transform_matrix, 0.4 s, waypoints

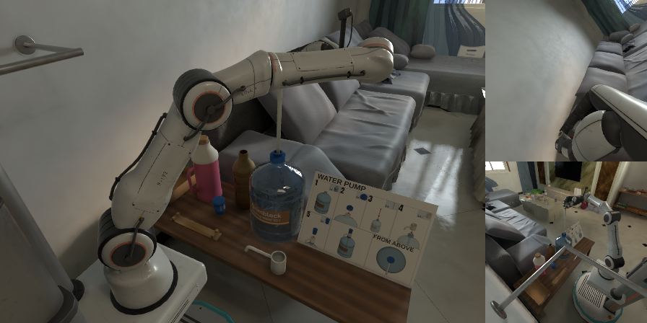R 650 -137 1192, -9 97 -22, 100 8 -2, 0, tips 22 51 176, 23 78 178, 9 64 89, -14 61 79, -31 59 72. Camera -211 -470 1415, 73 42 -54, 47 -88 -5
matrix: -0.004 0.996 -0.086 0.650 0.225 0.085 0.971 -0.137 0.974 -0.016 -0.225 1.192; gripper: 0.000; thumb: 0.022 0.051 0.176; index: 0.023 0.078 0.178; middle: 0.009 0.064 0.089; ring: -0.014 0.061 0.079; little: -0.031 0.059 0.072

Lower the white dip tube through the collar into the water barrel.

matrix: -0.002 0.996 -0.086 0.651 0.229 0.084 0.970 -0.132 0.974 -0.017 -0.228 1.035; thumb: 0.027 0.085 0.162; index: 0.030 0.045 0.162; middle: 0.009 0.064 0.090; ring: -0.014 0.060 0.079; little: -0.030 0.059 0.072
